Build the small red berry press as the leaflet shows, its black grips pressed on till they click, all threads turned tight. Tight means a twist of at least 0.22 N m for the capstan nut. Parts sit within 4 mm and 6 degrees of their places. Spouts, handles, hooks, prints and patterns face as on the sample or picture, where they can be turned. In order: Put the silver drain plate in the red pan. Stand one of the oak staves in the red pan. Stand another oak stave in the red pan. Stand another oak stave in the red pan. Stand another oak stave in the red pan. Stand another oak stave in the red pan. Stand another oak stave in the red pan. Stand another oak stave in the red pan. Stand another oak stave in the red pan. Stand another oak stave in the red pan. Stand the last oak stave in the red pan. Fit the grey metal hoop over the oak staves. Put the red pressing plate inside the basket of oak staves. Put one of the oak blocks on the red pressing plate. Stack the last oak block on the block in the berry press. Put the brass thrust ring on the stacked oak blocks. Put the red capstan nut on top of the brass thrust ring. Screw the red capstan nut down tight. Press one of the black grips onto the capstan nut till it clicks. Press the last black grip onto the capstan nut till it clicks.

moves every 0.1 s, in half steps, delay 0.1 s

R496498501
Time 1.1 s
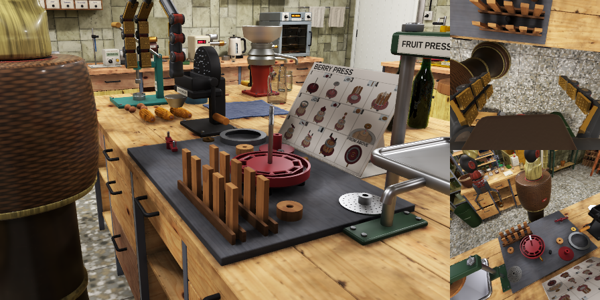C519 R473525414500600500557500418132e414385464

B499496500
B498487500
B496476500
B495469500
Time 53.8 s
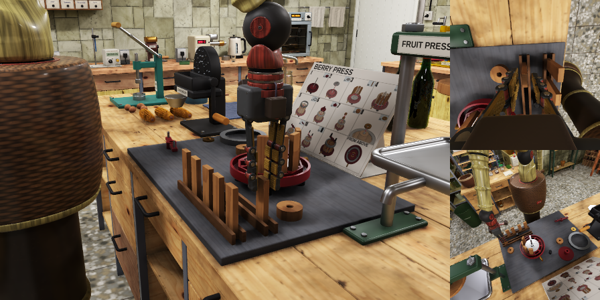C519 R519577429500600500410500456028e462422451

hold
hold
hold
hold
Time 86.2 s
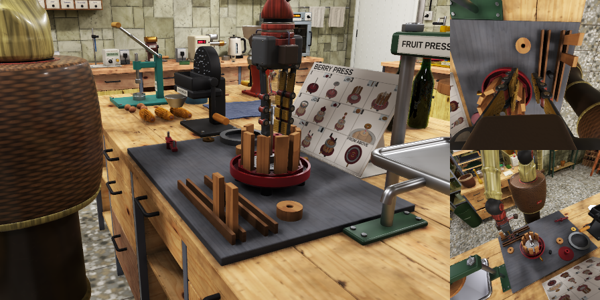C519 R525557450500600500413500450028e458409466

R401514432
R401514436498504500500
R413522447500504500500
R429530458500504502500
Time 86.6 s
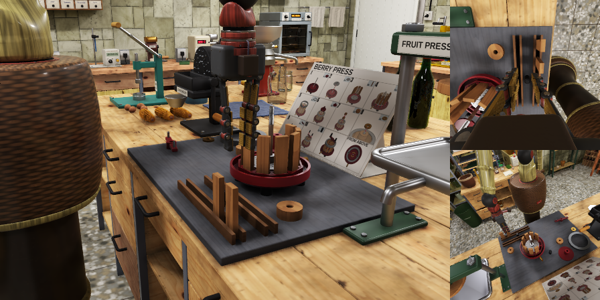C519 R505561436501600500412501453028e450406458

R458536474498502502500
R480532489
R496518499
R498504502
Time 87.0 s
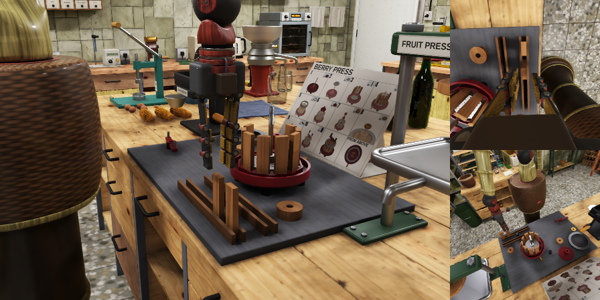C519 R498568432500600500411500454028e449409453

hold
hold
hold
hold
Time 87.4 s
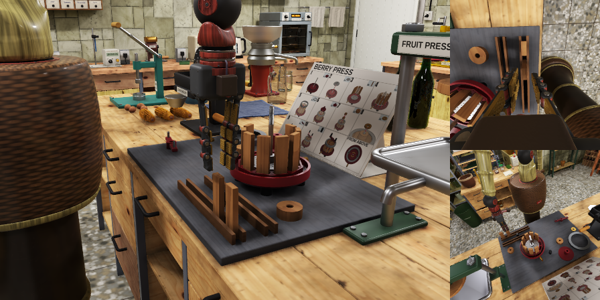C519 R498568432500600500411500454028e450409453

R498508500500502500500
R498518500
R496528501500502500500
R496530501
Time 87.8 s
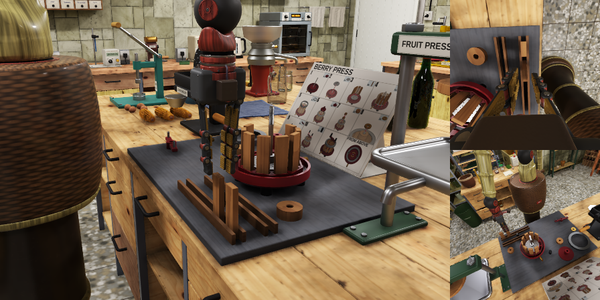C519 R498571432499600500411499455028e451410452

R496528501
R498522500
R498510500
hold
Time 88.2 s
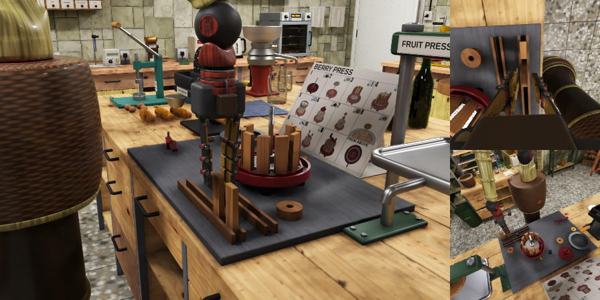C519 R498577432499600500411499455028e454415451

hold
R496496501500500498472
hold
hold
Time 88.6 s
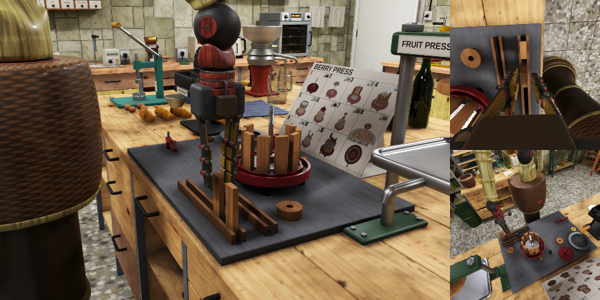C519 R498577432500600500411500455028e454415451

hold
hold
hold
hold
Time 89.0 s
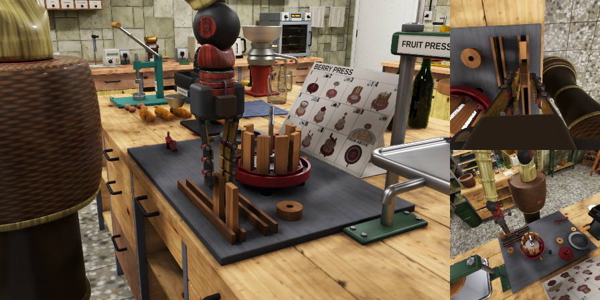C519 R498577432500600500411500455017e454415451

hold
hold
hold
hold
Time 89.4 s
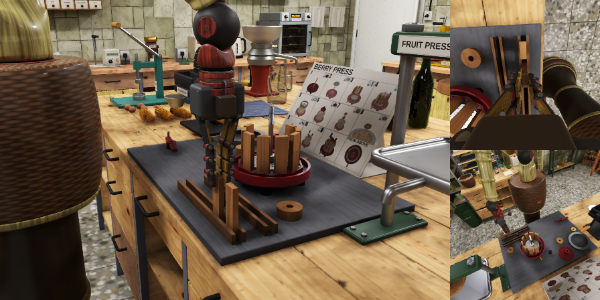C519 R498577432500600500411500455011e454415451

hold
R498488500
R498478500
R498458500
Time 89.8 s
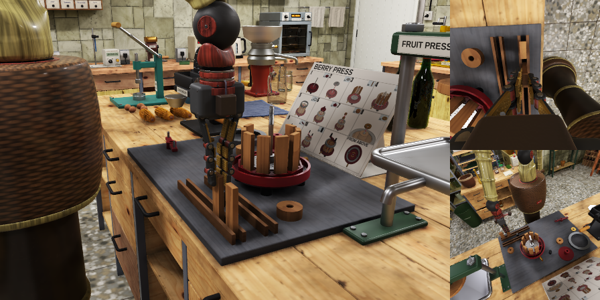C519 R498576432500600500411500455011e453414451

R497442505
R495424519500496500500
R494418541500490502500
R491428572500484502500
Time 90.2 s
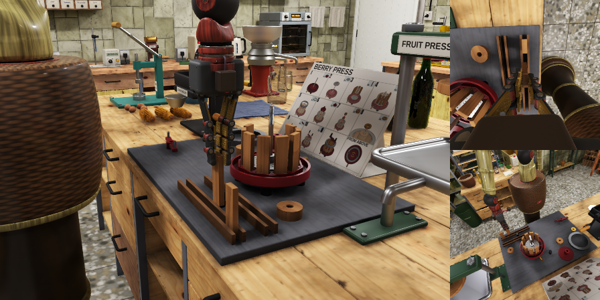C519 R498564434501600499412500453011e448407454

R489446599502478502500
R487458613502474500500
R489460615502472500500
R493458614502472500500
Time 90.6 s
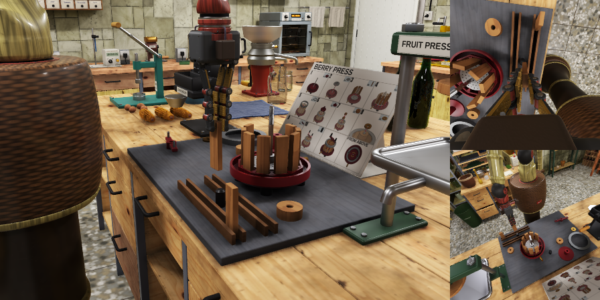C519 R496554454500600499420500440011e441398466

R503454613502472502500
R521448608502470502500
R542446601502470502500
R564444587502470500500
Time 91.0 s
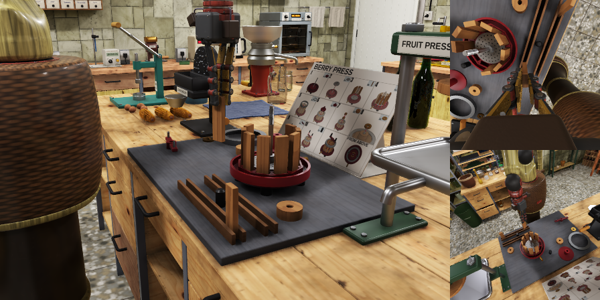C519 R499545476500600499433499425011e436392478

R581444577502470500500
R589444565502472500500
R594446560502472500500
R596460558502472498500
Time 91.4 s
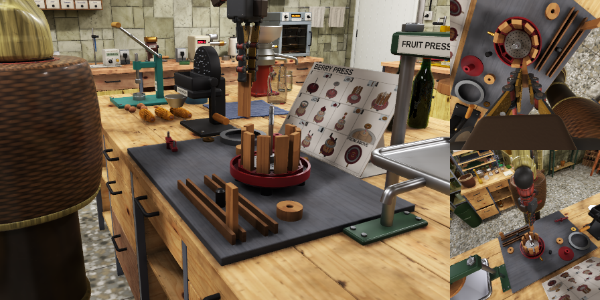C519 R515534491499600499450499414011e439392486

R592482557502474498500
R570526546502480498500
R547564531502486498500
R521590515
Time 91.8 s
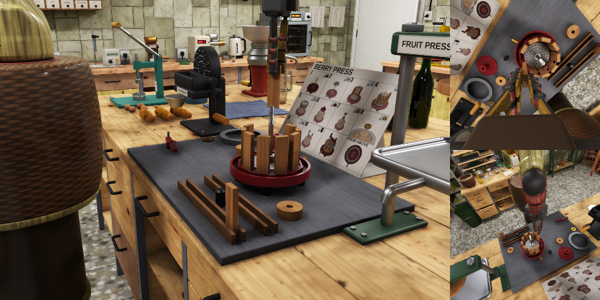C519 R532534502499600500465500406011e449398491

R505596503500498498500
R494596499
R492592499
R494572501
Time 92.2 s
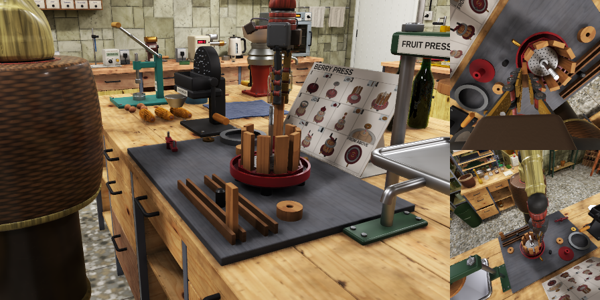C519 R535554503499600500467500406011e459409493

R496550501
R498520498
hold
R494496499
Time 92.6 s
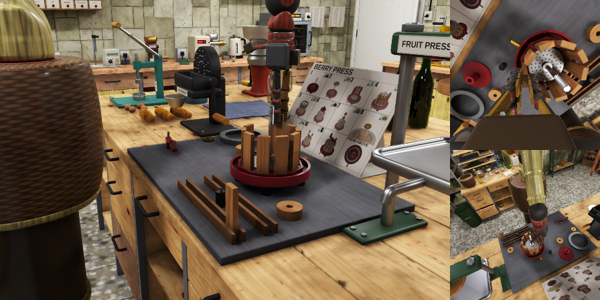C519 R535563503500600500467500406011e464416493

hold
hold
hold
hold
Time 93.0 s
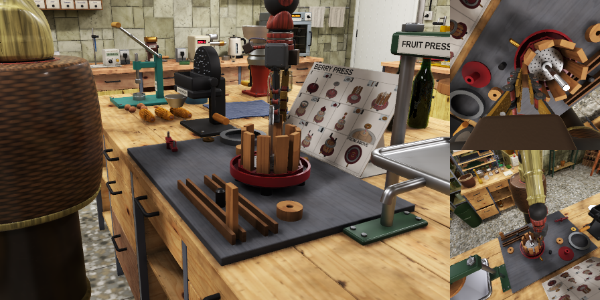C519 R534563503500600500466500406011e464416493

R498500500
R498502500
R498506500498500500500
R498506500
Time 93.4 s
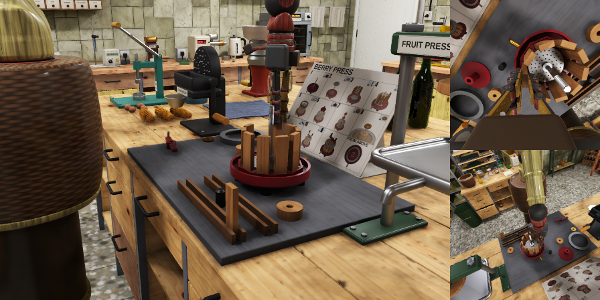C519 R534564503500600500466500406011e464416493

R496506503
R496506501
R496506501
R496506499
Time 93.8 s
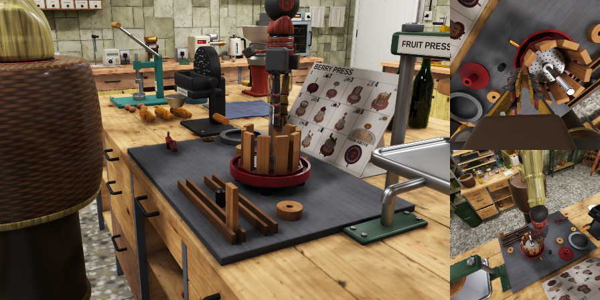C519 R534566503500600499466499406011e465417494

R498506500
R498508500
R498506500
R496504501500500500514
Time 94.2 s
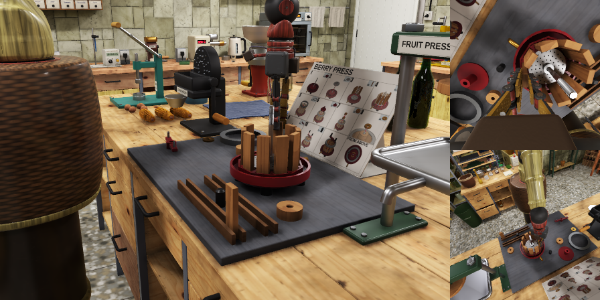C519 R535568503500600499466499406011e466419494

Re517506505
hold
hold
hold
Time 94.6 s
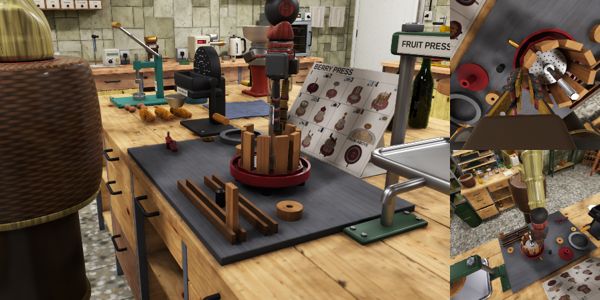C519 R534569503500600499466499406013e467419494

hold
hold
hold
hold
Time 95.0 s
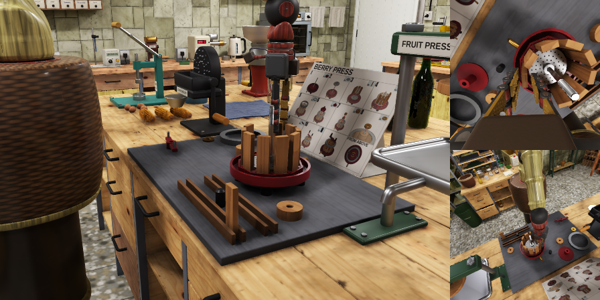C519 R534569503499600499466499406025e467419494

hold
R498474500502500500500
R498448500502500500503
R497412496502500498503
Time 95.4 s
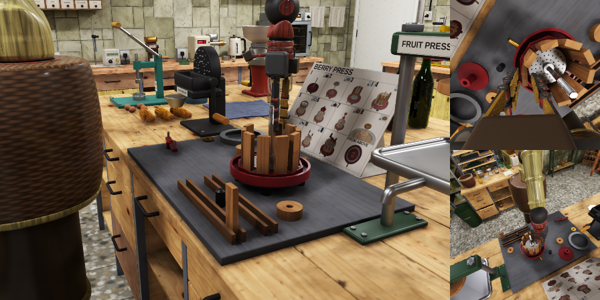C519 R535565503500600500466500406025e465416494

R492394489500502500503
R484392464500510500503
R476410437500518500503
R465454406500526500500
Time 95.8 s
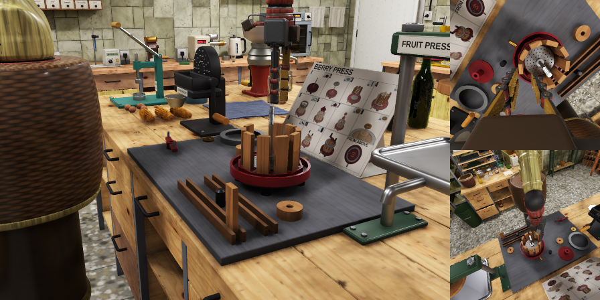C519 R533547498500600500463500407028e458406491

R459494391500530502500
R456522383500532502500
R460526385498530500500
R456524385498530500500
